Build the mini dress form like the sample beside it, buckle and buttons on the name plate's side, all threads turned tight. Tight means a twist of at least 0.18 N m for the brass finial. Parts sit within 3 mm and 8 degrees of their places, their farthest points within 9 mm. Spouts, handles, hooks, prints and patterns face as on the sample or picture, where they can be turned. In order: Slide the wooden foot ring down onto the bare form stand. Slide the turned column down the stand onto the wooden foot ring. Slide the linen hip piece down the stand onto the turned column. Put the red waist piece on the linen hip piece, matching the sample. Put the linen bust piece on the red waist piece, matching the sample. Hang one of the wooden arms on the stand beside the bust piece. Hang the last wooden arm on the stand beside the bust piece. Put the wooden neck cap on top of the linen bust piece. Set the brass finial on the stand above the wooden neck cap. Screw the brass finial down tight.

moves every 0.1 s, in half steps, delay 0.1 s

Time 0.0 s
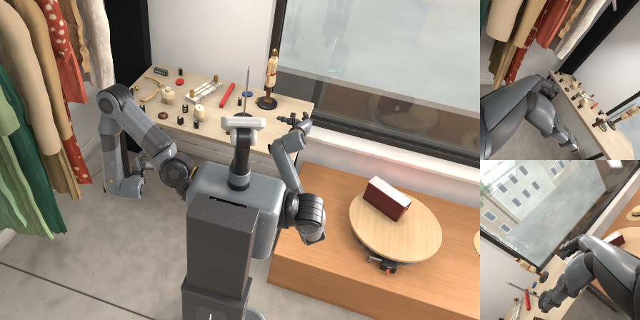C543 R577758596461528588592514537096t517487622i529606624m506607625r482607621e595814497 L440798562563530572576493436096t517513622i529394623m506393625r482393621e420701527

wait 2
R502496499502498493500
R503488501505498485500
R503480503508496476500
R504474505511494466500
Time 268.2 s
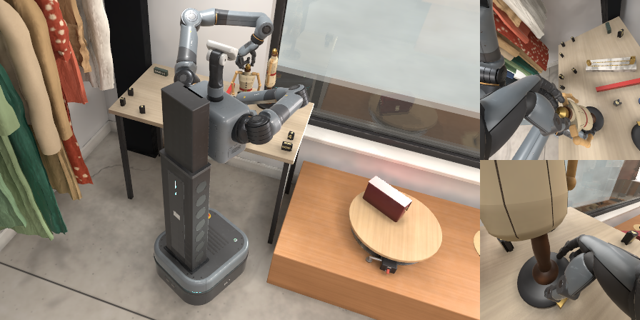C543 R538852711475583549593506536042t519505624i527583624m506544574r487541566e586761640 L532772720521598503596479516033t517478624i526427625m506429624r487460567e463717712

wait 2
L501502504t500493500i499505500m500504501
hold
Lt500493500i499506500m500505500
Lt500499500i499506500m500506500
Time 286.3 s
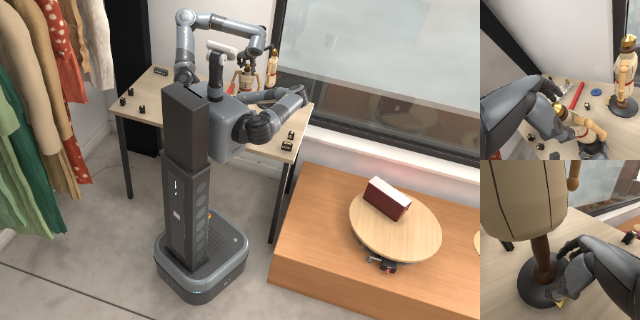C543 R537852711475583549593507537041t518505623i527582625m506544574r487541566e587761639 L533778720512599512559502419070t517497624i527410625m506410625r487460567e459718712

L501514504500472500500e527484488
L501512504500474500500e524482485
L503510503500480500500e520486486
L503508503500486500500e514490491
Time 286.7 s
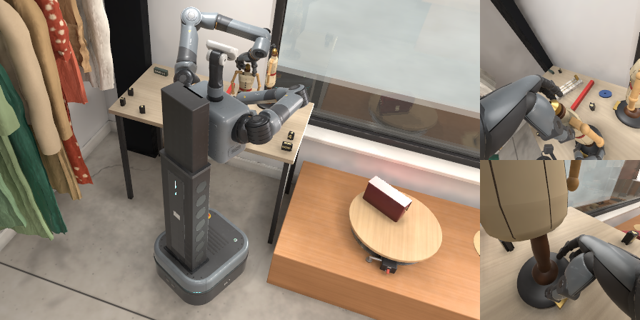C543 R537852711475583549593507537042t518505624i527582625m506544574r487541566e586761640 L533780720510598514575502434070t517497624i527410625m506410625r487460567e465715710

L501504504
hold
hold
hold
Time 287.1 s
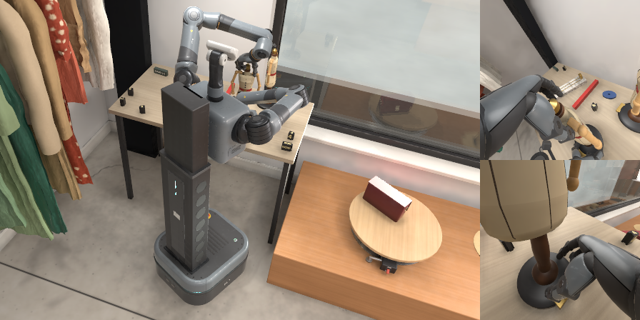C543 R537852711475583549593507537042t518505624i527582625m506544574r487541566e586761640 L533781720509598515579502439070t517497624i527410625m506410625r487460567e466713709

Lt500499500
L501502502
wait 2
L501502504
hold
L501502504498498501500
L501502504498494501500
L501502504500488500500
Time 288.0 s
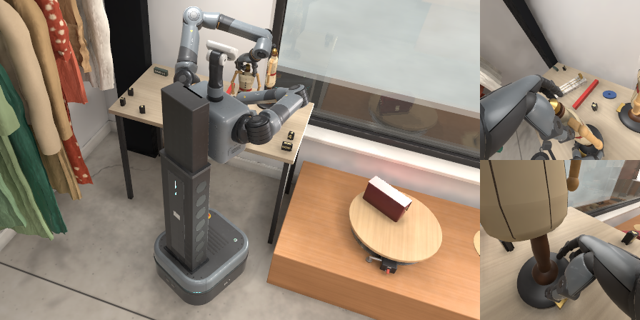C543 R537852711475583549593507537042t518505623i527582625m506544574r487541566e586761640 L533781720509598515579502439070t517496623i527410625m506410625r487460567e466713709

L501504504500486500500
L502504506501486502500
L502502506501486502500
L502502506500488500500
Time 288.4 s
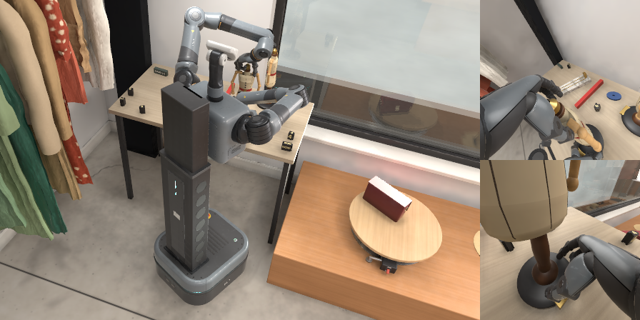C543 R537852711475583549593507537041t518505623i527582625m506544574r487541566e586761640 L533781720508598516584502446071t515497623i527410625m506410625r487460567e468714709

L502502506500492500500
Lt504498501m500500499
Lt505498501
hold
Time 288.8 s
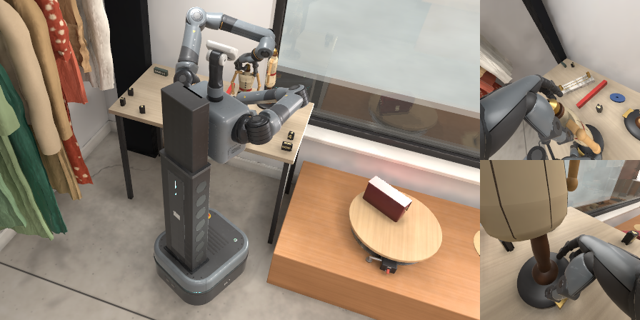C543 R537852711474583549593507537041t518505623i527582625m506544574r487541566e587761639 L533781721507598516587502451072t514498623i527410625m506409624r487460567e470714709

Lt506497501m500501500
Lt506497501
Lt507496501
L502504506500494500500
L502504506500490500500t507496500m500502500
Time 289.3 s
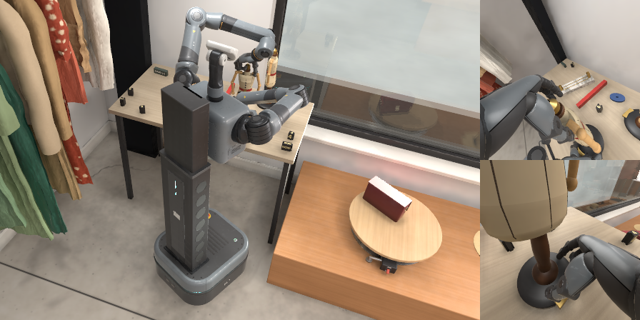C543 R537852711474583549593507537041t518505624i527583625m506544574r487541566e587761639 L533781720507598516587502451072t515498624i527410625m506409624r487460567e470714709

L502502506500490500500
L502504506500490500500t507495500
Lt508495501
Lt508494501m500503500
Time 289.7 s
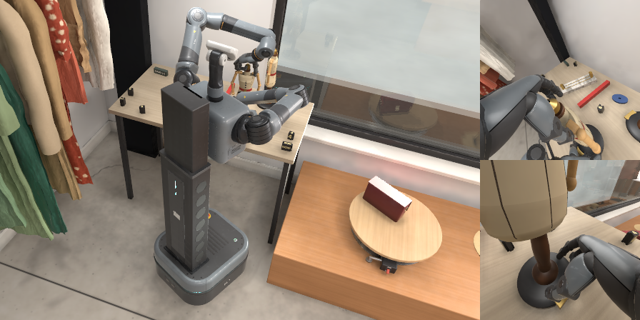C543 R537852711474583549593507537041t518505624i527583625m506544574r487541566e587761639 L533781720506598517589502455072t515498623i527410625m506409624r487460567e470714709

Lt509494501
hold
Lt509493501
Lt509493501m500504500
L502502506500498500500t510493501
L502502506500506500500t510492501
L502502506500514500500
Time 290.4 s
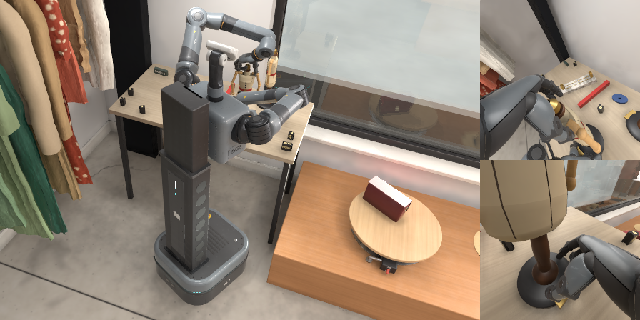C543 R537852711474583549593507537041t518505624i527583625m506544574r487541566e587761639 L533781720506598516589502454072t516498623i527410625m506409625r487460567e470714709

L502502506500518500500m500504500
L502500506500518500500
Lt505493500
hold
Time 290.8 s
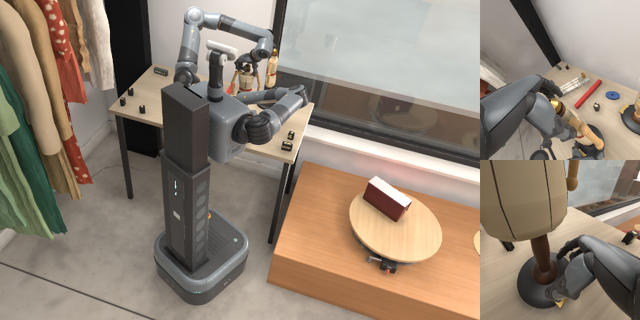C543 R537852711474583549593507537041t518505624i527583625m506544574r487541566e587761639 L533781720508598516581503442068t521496624i527410625m506412625r487460567e468714709

Lt502494500m500498500
Lt501494500
L501502504500500500500t501495500m500498500
Lt500495500
Lt500496500m500499500
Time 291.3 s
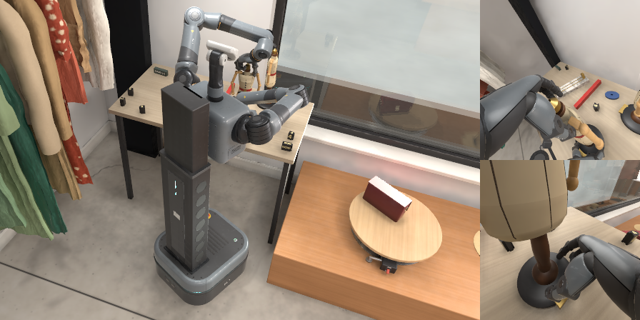C543 R537852711474583549593507537041t518505624i527583625m506544574r487541566e586761640 L533781720508598516581503441068t520495624i527410625m506411625r487460567e467714709

Lt499497500
L501502504
Lt499498500
Lt500499500
Lt500499500
Lt500499500i500501500m500501500
L501502504500504500500t499503501i500498500m500498500
L502500506500508500500t499504500
L501500504497510499500
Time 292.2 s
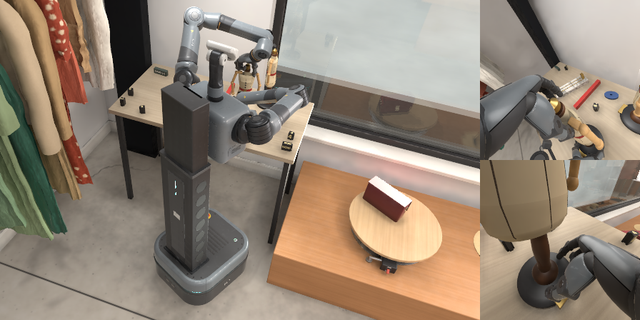C543 R537852711474583549593507537041t518505624i527583625m506544574r487541566e587761640 L533781720508598516580503440070t517496624i528409625m506409625r487460567e467714709

L503502501498510501500t500502500
L503502501500508500500t500501500
hold
L501502504
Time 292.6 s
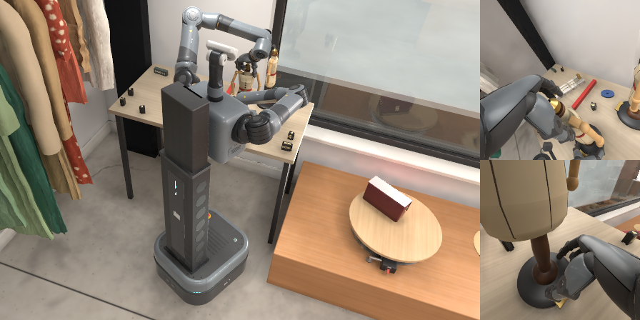C543 R537852711474583549593507537041t518505624i527583625m506544574r487541566e587761639 L533781720510598515576502435073t517498624i528408625m506408625r487460567e465714710

hold
Ri500500501 Lt500501500i500499500m500499500
R502514499t499506500i500496500
R502510499t499510500i499492500m500500497r500500497 Lm500499500
R500506500t499512500i499490499 L501500504
R498502501t499512500i499490499m500500497r500500497 L501498502
R500490496t499511499i499490499m500500497r500500497 L500488500
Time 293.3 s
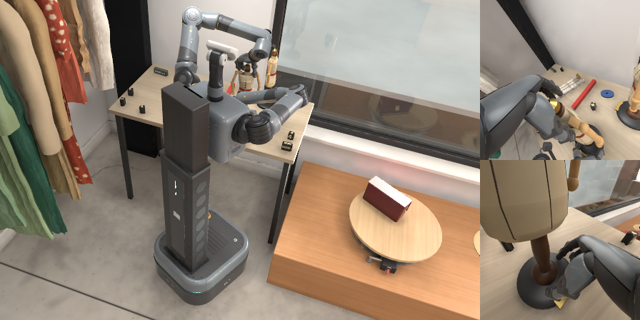C543 R538852711475584549593507536037t518508624i527580625m506544571r487541564e586761640 L533781720510598514576502435075t517499624i528408625m506407625r487460567e465714710

R507472491t499512499i499493499m500500497 L500476500
R508448482506500493500t500509499i500493499m500500497r500500497 L498454501501504497500
R510430475512502487500t499497500i500503501m500500503r500500502 L496436500504508494500e468476478
R506452481511502489500t499500501i500500502m500500507r500500507 L495454498505508496500e477478479
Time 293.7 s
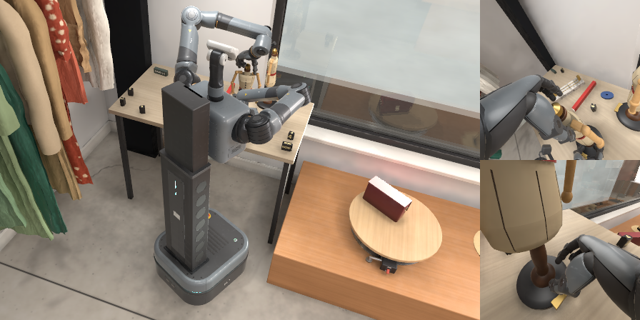C543 R539846709476584549593505536018t517521623i525568623m506544568r487541560e588757638 L533776721511598515575502434075t517499624i528408625m506407625r487460567e463713709

Rt500502501i500499501
R501502502i500496500 L501502502500500500500
Rt500506500m500500501r500500501
Rt500504499i500496499r500500499
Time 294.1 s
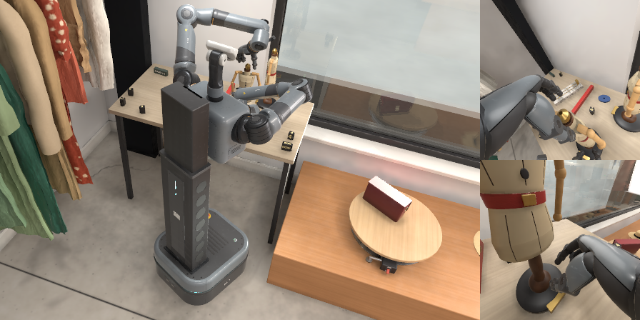C543 R540840707481582554593499536017t517522624i525567625m506544574r487541567e588753637 L533770720513598516573501432075t517499624i528408625m506407625r487460567e460710706

Rt500501500i500499500r500499500
R499496498t500501500i500499500 L497496497
R504480492505500496500t500505499i500496499m500500498r500500499 L492482501503504497500
R507456485511500489500t500501500i500501500m500499500r500501500 L482462503505510492500
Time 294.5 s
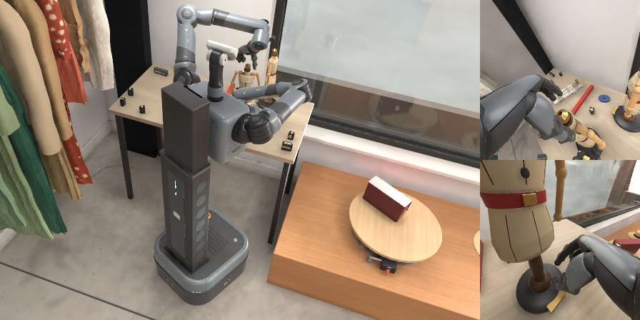C543 R539840707480582554593499536012t517525623i525565625m506544575r487540567e588752637 L532770720513598516573501432075t517499624i528408625m506407625r487460567e460710706

R508442480514502486500m500500501 L472450500507514489500
R507436478516502486500m500500501 L468446499508516488500
R511424479515500484500 L452446507510518486500
R516408479516500481500 L432446517511522483500
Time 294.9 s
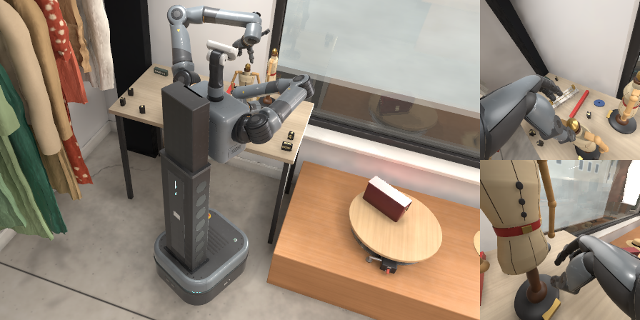C543 R542828703488578561593487534011t517527623i525566624m506544575r487541567e588745635 L528760721522596519566500425075t517499624i528408625m506407625r487460567e448712705

R517398483515498482500 L420448521511524483500
R515394488513496482500 L422450519511524485500
R516394496511496483500 L435458514510520488500
R519396506507494485500 L451464512508516488500
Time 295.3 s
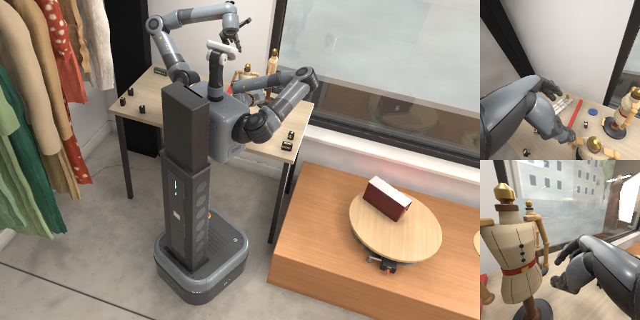C543 R545806700497572570590471534011t517527623i525566624m506544575r487541567e589731627 L512748725538590522552499415075t517499624i528408625m506407625r487460567e424727704

R521404516503492486500 L466472511505510492500
R519414523502490489500 L477480507503504497500
R514424527498488490500 L488490502
R512432526495486491500
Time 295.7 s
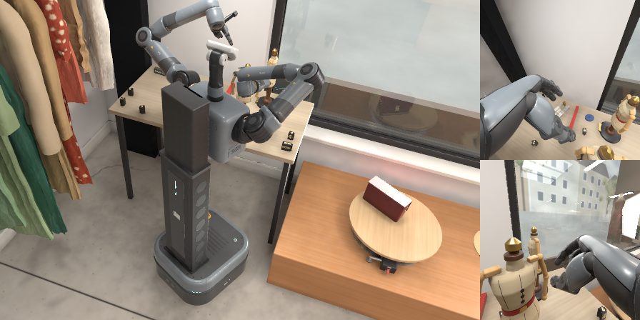C543 R550785703500569572584461538011t517527623i525566624m506544575r487541567e591720614 L504742727545586522545500410075t517499624i528408625m506407625r487460567e415738702

R509442524493486492500 L500500500500500500500
R505452524491484493500
R499464526487482494500 L500500500
R497474527483482496500
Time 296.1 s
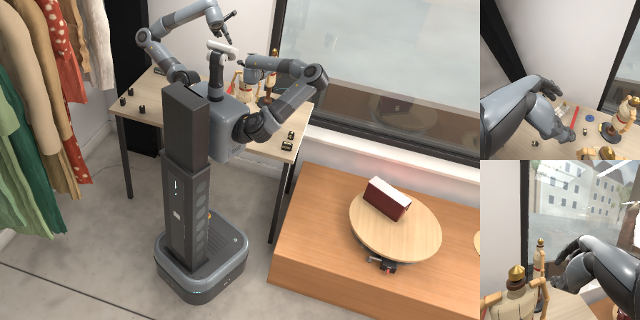C543 R551772708497573568577458549012t517527623i525566624m506544575r487541567e592716606 L503741727545586522544500410075t517499624i528408625m506407625r487460567e414739702

R494482524479480495500
R491490522477478496500
R488496519474478499500
R487500518472476500500
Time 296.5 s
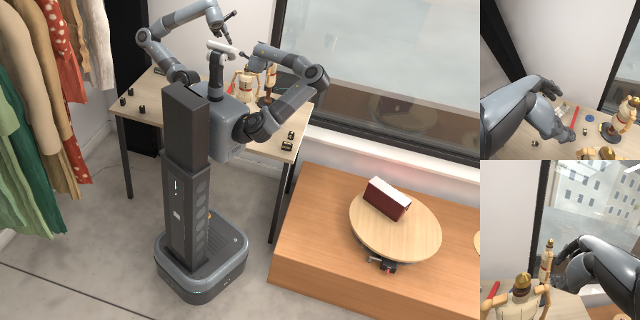C543 R550768713491583555566464566012t517527623i525566624m506544575r487541567e593716604 L503741727545586522545500410075t517499624i528408625m506407625r487460567e415739702

R486504514472476500500
R487508511472476500500
R486510507470476500500
R488512507470478500500
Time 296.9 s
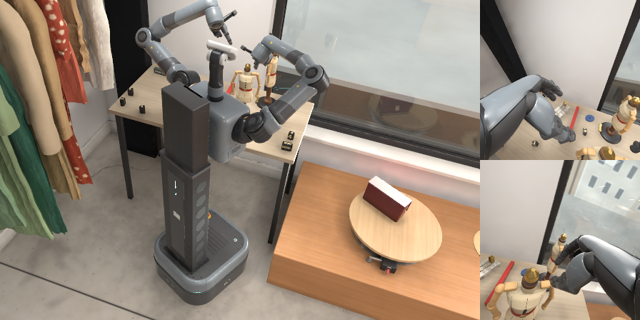C543 R546769716483593534553480582012t517527623i525566624m506544575r487541567e594719607 L503741727545586522545500410075t517499624i528408625m506407625r487460567e415739702

R489514506472480500500
R491514503475480501500
R493512503481486501500
R494512502489494500500
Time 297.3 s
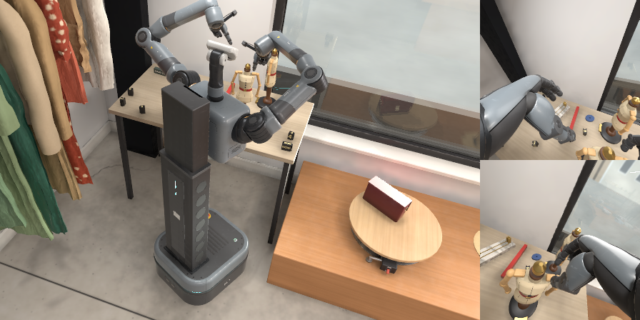C543 R543772716479597510539499592012t517527623i525566624m506544575r487541567e594723614 L503741727545586522545500410075t517499624i528408625m506407625r487460567e415739702

hold
hold
hold
hold
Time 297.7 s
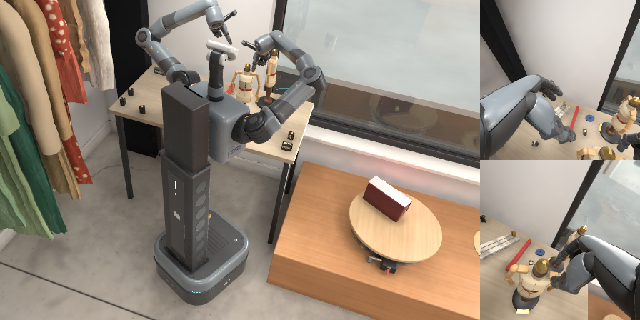C543 R543774716479598505537503593012t517527623i525566624m506544575r487541567e593725616 L503741727545586522545500410075t517499624i528408625m506407625r487460567e415739702

hold
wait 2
L499496498
hold
L499498498
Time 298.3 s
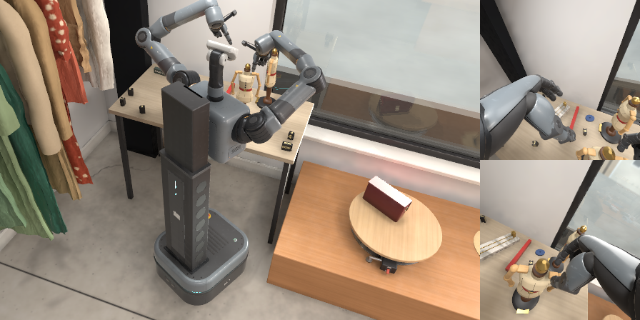C543 R543774716479598505537503593012t517527623i525566624m506544575r487541567e593725616 L503741727545586522545500410075t517499624i528408625m506407625r487460567e415739702

hold
hold
R500512500i500501500
R501522502500498500500t500504499i500497499m500500499r500500499
R501526502t500501500i500499500m500500501r500499500
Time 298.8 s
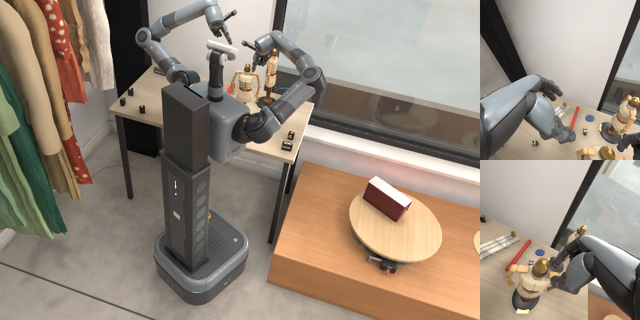C543 R543775716479598505537503593012t517527623i525566625m506544575r487541567e594725616 L503741727545586522545500410075t517499624i528408625m506407625r487460567e415739702

R503524501t500502500m500500501
R500522500t501505499i500497499m500500498r500500498
R500516500t501509498i500492498r500500497
R500510500t500498501i500501501m500500501r500500501
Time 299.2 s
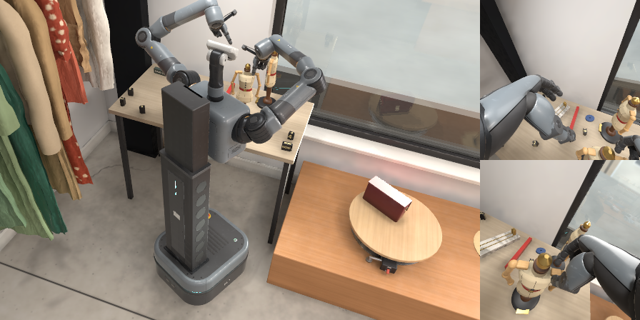C543 R543780717479598505536503593008t517530623i525564624m506544575r487540566e594727617 L503741727545586522545500410075t517499624i528408625m506407625r487460567e415739702

R500504500t499499500i500503501m500500501r500500501
Rt499496501i500504502m500500501r500500502
Ri500501500
Rt500501500i500498500
